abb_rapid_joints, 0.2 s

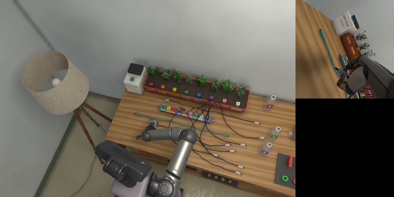R joints 95 13 57 112 34 74 -79, 455 58 886, 19 -17 -97, 95 28 13, 1, tips 15 29 90, 15 48 91, 6 37 53, -8 35 48. Torso joints 820. Base. Camera -33 -305 2460, 38 27 -89, 33 -93 -15
MoveAbsJ [95.4,12.8,56.7,112.4,34.0,73.8,-79.0], vmax, fine, tool0;
g_MoveTo 1.2;
Set_thumb [14.9,28.8,89.7];
Set_index [15.4,48.2,91.0];
Set_middle [5.6,37.2,53.0];
Set_ring [-8.3,34.8,47.6];
Set_torso [819.6];
Set_base [0.0,0.0,0.0];

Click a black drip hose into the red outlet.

MoveAbsJ [98.2,8.7,53.5,105.7,36.6,74.0,-88.4], vmax, fine, tool0;
g_MoveTo 0.4;
Set_thumb [16.2,42.8,82.2];
Set_index [18.7,34.4,82.5];
Set_middle [5.6,37.4,52.9];
Set_ring [-8.3,35.0,47.1];
Set_base [0.0,-0.1,0.0];
